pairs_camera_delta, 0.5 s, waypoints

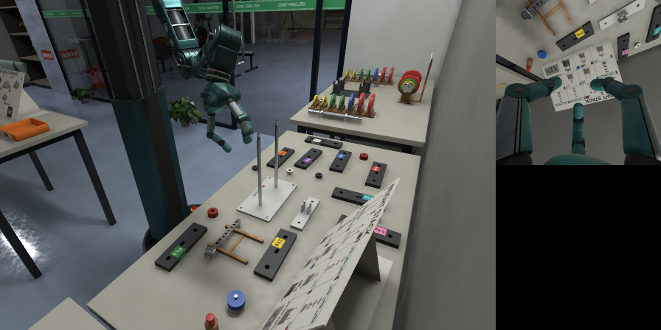R -17 -61 696, 43 90 9, 90 -42 -15, 50, tips 0 -39 152, 27 15 151, -27 15 151. Base. Camera 636, -4 -86 -51

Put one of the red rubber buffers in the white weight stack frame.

position x=+0 y=+0 z=+0 grip=+7 thumb thumb_x=+0 thumb_y=+2 thumb_z=+1 index index_x=+5 index_y=+3 index_z=+2 middle middle_x=-5 middle_y=+3 middle_z=+2 | base forward=+61 left=+0 turn_left=+0.8
